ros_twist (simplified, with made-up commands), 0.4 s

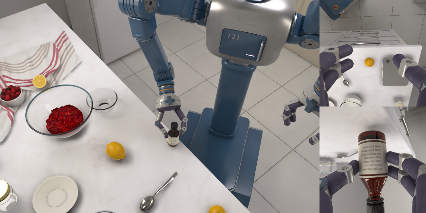R 493 -156 961, 75 42 -52, -50 87 -1, 34, tips 0 -25 145, 12 25 146, -12 26 146. L 553 213 1235, -1 -3 -100, 61 80 -3, 58, tips 0 38 146, 12 -37 146, -12 -37 146. Camera 1126 28 1887, -61 -23 -76, -34 94 0

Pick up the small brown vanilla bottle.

right_twist: {linear: {x: 0.169, y: 0.073, z: 0.071}, angular: {x: -0.41, y: 0.12, z: 0.37}}
right_gripper: {position: 0.019}
right_thumb: {thumb_x: 0.000, thumb_y: 0.000, thumb_z: 0.000}
right_index: {index_x: 0.000, index_y: 0.000, index_z: 0.000}
right_middle: {middle_x: 0.000, middle_y: 0.000, middle_z: 0.000}
left_twist: {linear: {x: 0.091, y: -0.156, z: -0.085}, angular: {x: -0.27, y: -0.02, z: -0.26}}
left_gripper: {position: 0.057}
left_thumb: {thumb_x: 0.000, thumb_y: 0.000, thumb_z: 0.000}
left_index: {index_x: 0.000, index_y: 0.000, index_z: 0.000}
left_middle: {middle_x: 0.000, middle_y: 0.000, middle_z: 0.000}
